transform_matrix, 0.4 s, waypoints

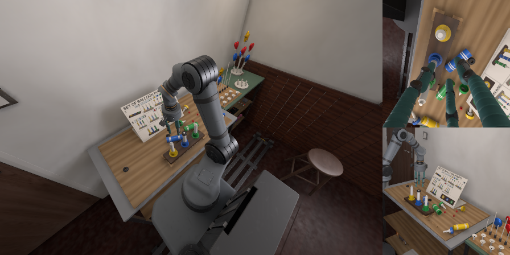R 419 -158 210, 0 0 -100, 49 87 0, 50. Base. Camera -6 115 850, 45 -44 -78, -70 -71 0
matrix: -0.871 0.492 -0.004 0.419 0.492 0.871 -0.003 -0.158 0.002 -0.005 -1.000 0.210; gripper: 0.050
base: 0.000 0.000 0.000

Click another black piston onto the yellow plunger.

matrix: -0.871 0.490 -0.012 0.479 0.490 0.871 -0.009 -0.024 0.006 -0.014 -1.000 0.167
